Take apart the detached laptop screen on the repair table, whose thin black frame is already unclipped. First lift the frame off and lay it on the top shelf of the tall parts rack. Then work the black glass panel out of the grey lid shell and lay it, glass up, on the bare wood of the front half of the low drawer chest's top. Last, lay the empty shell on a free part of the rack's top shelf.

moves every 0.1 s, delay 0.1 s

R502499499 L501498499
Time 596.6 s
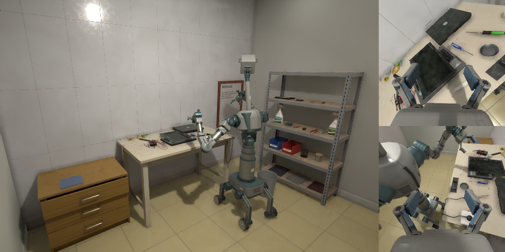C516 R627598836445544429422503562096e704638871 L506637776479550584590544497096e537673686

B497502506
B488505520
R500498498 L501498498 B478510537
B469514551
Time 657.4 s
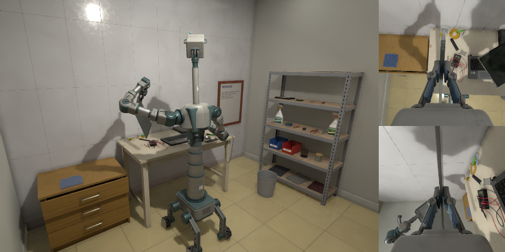C516 R466625786407500536500600500005e580665740 L381572718464579549580499560008e378569626

B483521514
B491512508
B497505504
B497507504
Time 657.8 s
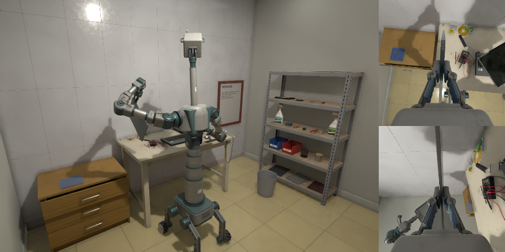C516 R459624775406500533500600500005e577664734 L377572704462579548578499563008e377568615

B494517509
B490529515
L494498488 B485539521
B481547525
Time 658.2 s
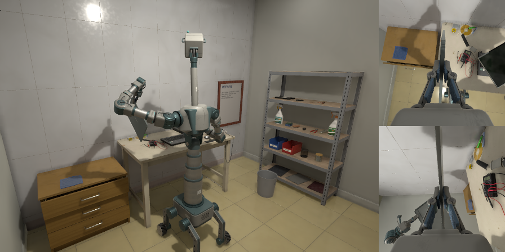C516 R453626769404500529499600499005e566665727 L374571696459579545575501566008e373569598

B479554529
B477558532
B475559534
B474560535
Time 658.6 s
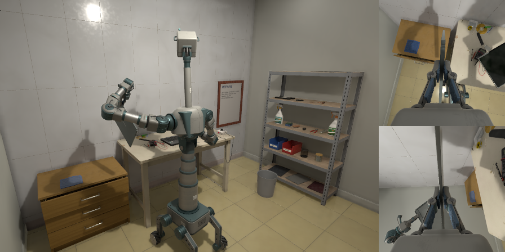C516 R428625738402500521500600500005e545665708 L354572658456579543569499572008e366570561

B475560536
B475559535
B477556532
B479552529
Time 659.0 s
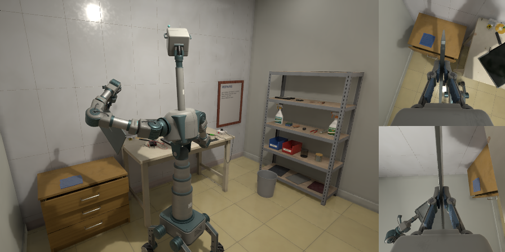C516 R407625705401500510500600500005e528665688 L342572617452579538561500579008e363569524

B482545526
B485537521
B490527515
B494517510
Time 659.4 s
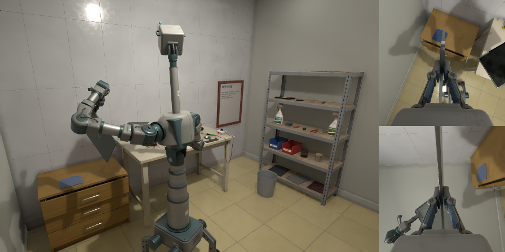C516 R393624679400500503500600500005e517664673 L335572587450579535556499583008e362569500

B498507504
B502505498
B507509492
B513518487
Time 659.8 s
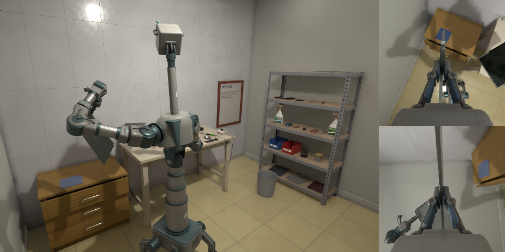C516 R392625677400500503500600500005e515664671 L334572585449579534555500583008e360568499

B519526482
B524534478
B528540474
B532544470
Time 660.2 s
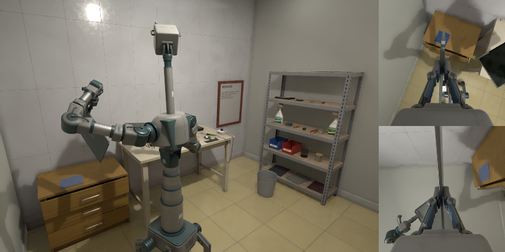C516 R384625677400500508500600500005e504665662 L322572588451579536559500580008e340570498

B536546466
B539549463
B541552461
B542554460
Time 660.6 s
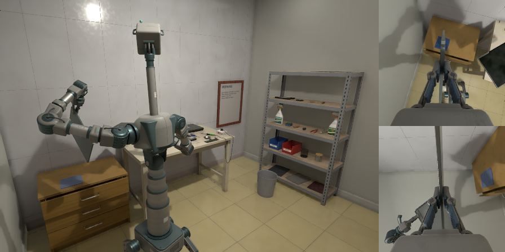C516 R370625677402500519500600500005e489665651 L299572595455579542568500574008e308569506

B543555460
B543556460
B542555461
B540553462
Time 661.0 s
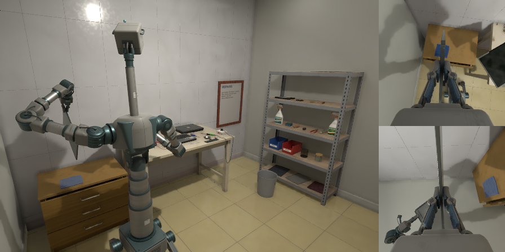C516 R355625680405500530500600500005e470665640 L275572608460579547576500565008e273569518

B537549465
B534545468
B531540471
B527535474
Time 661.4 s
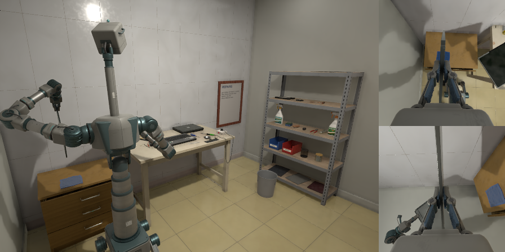C516 R342625684408500540500600500005e454665632 L254572620466579551582499557008e245569531

B521529479
B516523484
B511515490
B506508495
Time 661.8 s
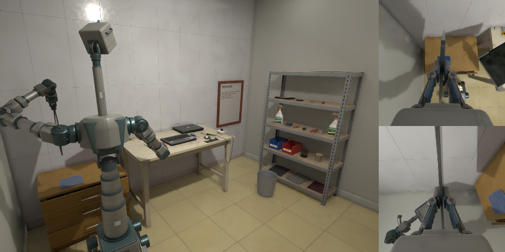C516 R335625687411500545500600500005e446664629 L244572628469579552585499552008e231569539

hold
hold
hold
hold
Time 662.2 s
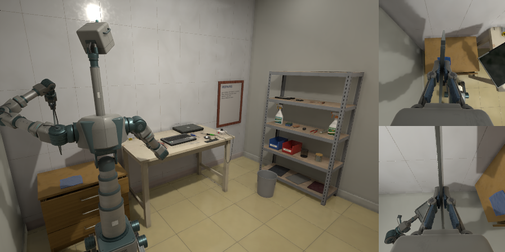C516 R335625687411500546500600500005e445664629 L244572629469579553586500552008e231569539

hold
hold
hold
hold
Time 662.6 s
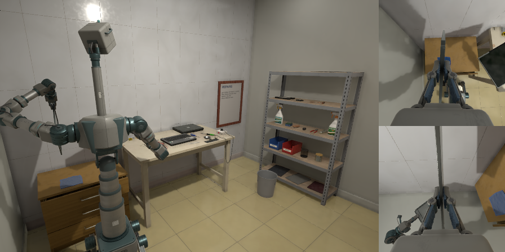C516 R335625687411500546500600500005e444665629 L243572629469579552586500552008e230569538

hold
R501499499
R498503498
R494509495501501501500
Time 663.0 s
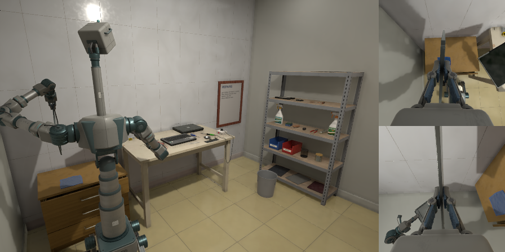C516 R334626687411500546500600500005e444665629 L243572629469579552586500552008e230569538

R488519492501503501500
R482528489500504501500
R478539485500504501500e458530450
R477545483500505501500e449529434
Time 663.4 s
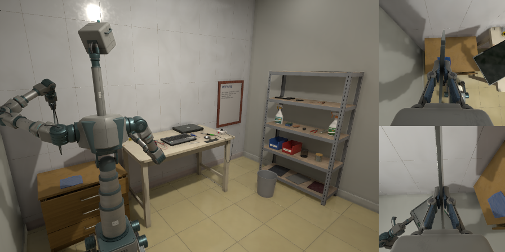C516 R329636684413500550500600500005e432675614 L243572629469579552586500552008e230569538

R478549481500506501500e450521428
R481550480501507501500e457510433
R486552479500507501500e467502440
R490552479500507501500e478497452
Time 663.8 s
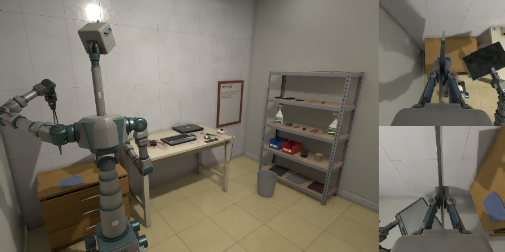C516 R320658676419499559500600501005e414681584 L243572629469579552586500552008e230569539

R494552480500507501500e493496468
R497554481500507501500
R501554482500507500500
R505555483500507500500
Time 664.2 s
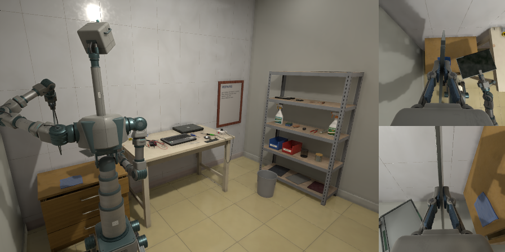C516 R317682668427499568499600501005e415679575 L243572629469579553586500552008e230569539

R507554484500507500500 L502497499
R507554485501506500500e505502512
R508554487501506500500e496502513
R508553489500506501500e490502516
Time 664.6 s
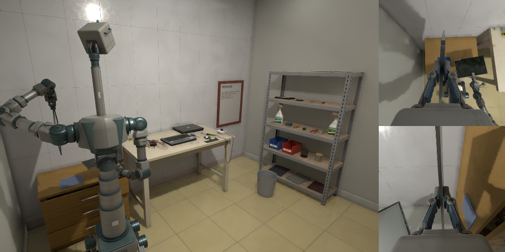C516 R319706661434499576499600501005e417680579 L243572629469579552586500552008e230569539

R507550492500505501500e486503519
R506545494500504500500e484503524
R505537496500503500500e483502524
R503527499
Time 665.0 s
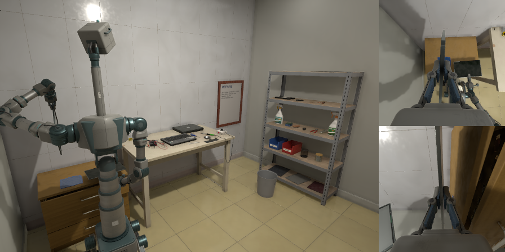C516 R321728658441499581499600501005e411681587 L243572629469579552586500552008e230569539

R502516500
R501508500
hold
hold
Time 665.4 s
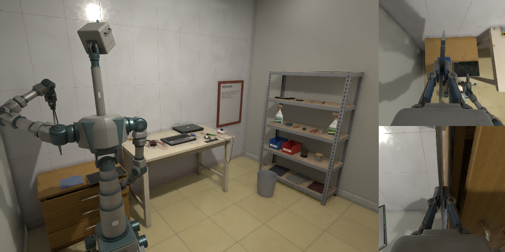C516 R322736657441499581499600500005e407681591 L243572629469579553586500552008e230569539

hold
R501498499502501501500
hold
hold
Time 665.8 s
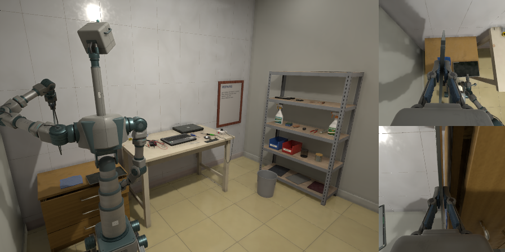C516 R322736657442498581499600502005e406681591 L243572629469579553586500552008e230569539

R501497500
hold
R501497501
R501497501
hold
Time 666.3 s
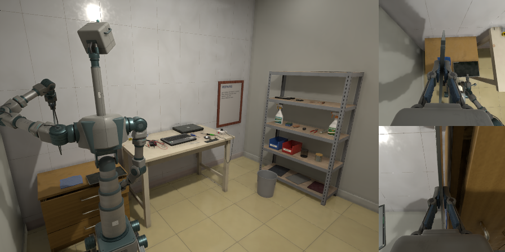C516 R322736658442498581499600501005e406681591 L243572629469579553586500552008e230569539

hold
hold
R500499500
R499500501
R497500502
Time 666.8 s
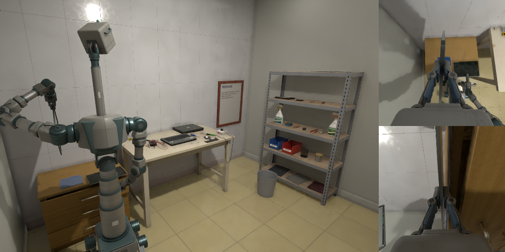C516 R321736658442498581499600502005e405680592 L243572629469579553586500552008e230569539

R497501502
R499502502
R500502501
R501503500
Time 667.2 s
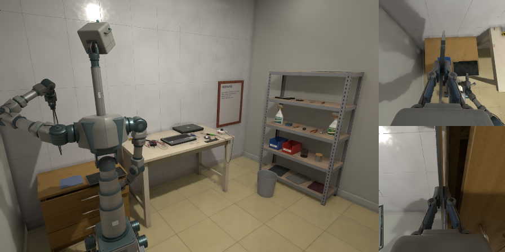C516 R320738659442498581499600502005e402680594 L243572629469579553586500552008e230569539

R501503500
R501503500
R501503499
R501503499
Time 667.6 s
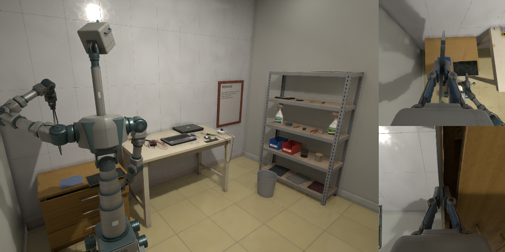C516 R320740659442497581498600502005e399680596 L243572629469579553586500552008e230569539

R501503500
R501498499500500500500
R502497499500500499500
hold
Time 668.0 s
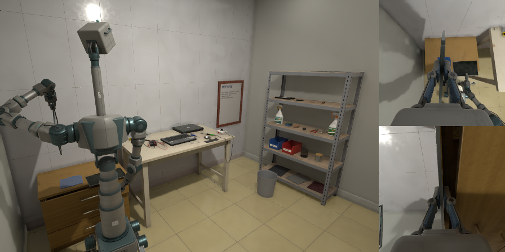C516 R320741659442498581498600502005e399680596 L243572629469579553586500552008e230569539

R502498500
R501498500
hold
R501498500500500499512
hold
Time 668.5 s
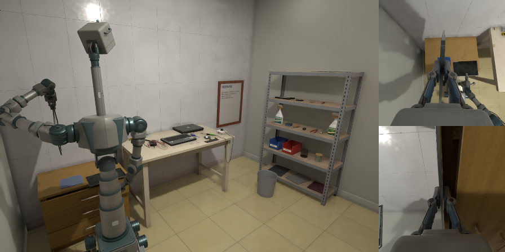C516 R320741659441498581498600501007e399680596 L243572629469579553586500552008e230569539

hold
hold
hold
R502499498
R504498495
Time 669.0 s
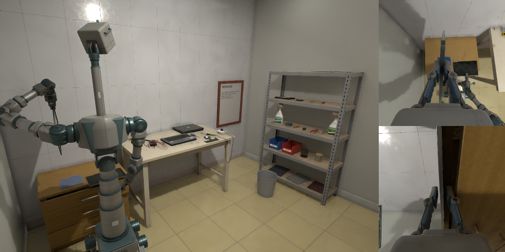C516 R320741658441498581499600502018e399680596 L243572629469579553586500552008e230569539

R507498490
R510498486
R512498483
R513498483500500500500
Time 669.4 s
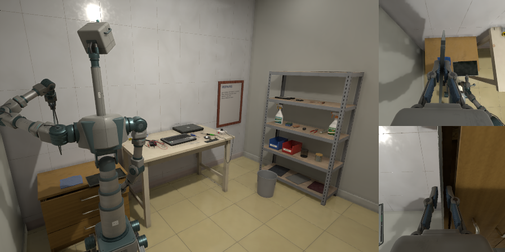C516 R324741653441498581499600501018e405680591 L243572629469579553586500552008e230569539

R511498485498500499500
R508496489496500497500
R505493494494500496500
R502492498492500494500
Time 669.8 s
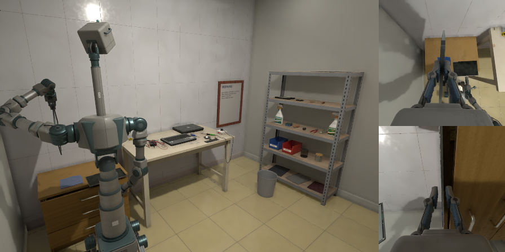C516 R327739649442505581503600496018e413681585 L243572629469579553586500552008e230569539

R500491500490500493500
R499491500490500493500
R499491501491500493500e494495469
R499491501491500494500
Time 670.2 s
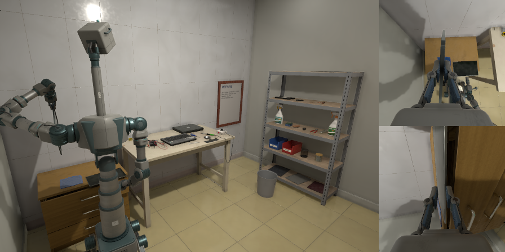C516 R327736649443523579514597482018e416679573 L243572629469579553586500552008e230569539

R500493500493500496500
R501495500496500497500
R500497502
R499499503
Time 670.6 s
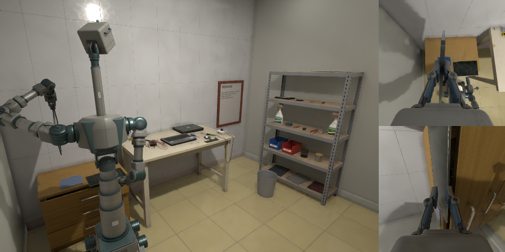C516 R327735650445532577520595475018e411677565 L243572629469579553586500552008e230569539

R496499507
R493499510
R491498514
R490498516
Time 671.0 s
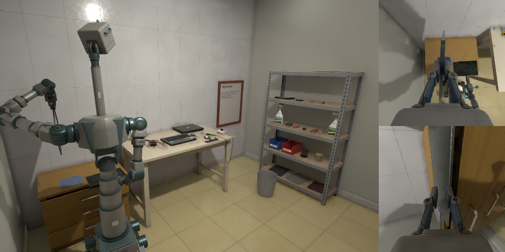C516 R323735654445532577519595475018e408678568 L243572629469579553586500552008e231569539

R489499517
R489499517
R489499517
R489499517
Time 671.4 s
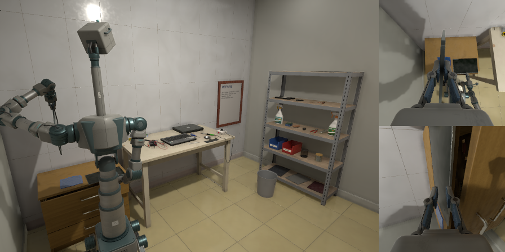C516 R318735661445532577519595475018e402679574 L243572629469579553586500552008e231569539

R491499515
R493499512
R495499508
R497499505
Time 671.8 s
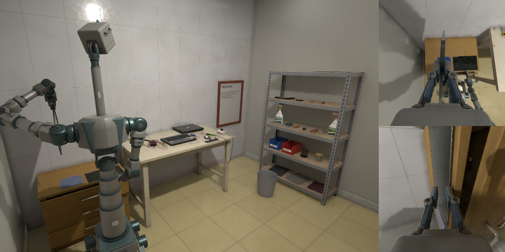C516 R314735667445532577519595475018e398679580 L243572629469579553586500552008e231569539

hold
hold
hold
R503497496
R507496491
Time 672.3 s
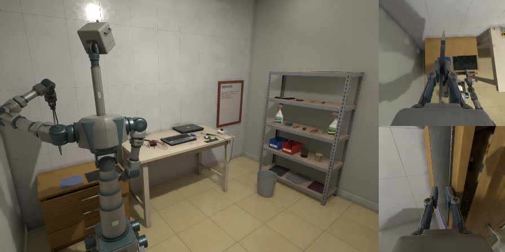C516 R314735667445532577519595475018e398679579 L243572629469579553586500552008e230569539

R512493483
R517491476500500500508
R521490470
R522490470500501501518
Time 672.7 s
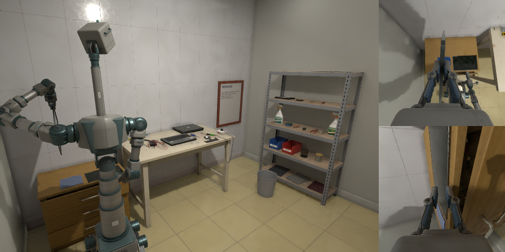C516 R320733659445533577520595474022e404677568 L243572629469579553586500552008e230569539

R518491474e516493476
R514493481e512495483
R508496490e507498492
Re503500499
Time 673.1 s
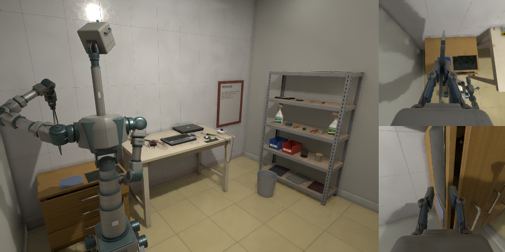C516 R327730649445532577519595474036e409675559 L243572629469579553586500552008e230569539

hold
hold
R501498499
hold
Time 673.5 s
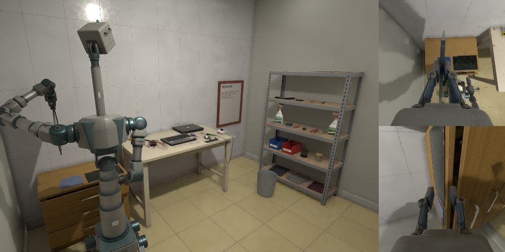C516 R327730649445532577519595474036e410675560 L243572629469579553586500552008e230569539

B498498498
R501499500 B492493490
B483485480
B473477470
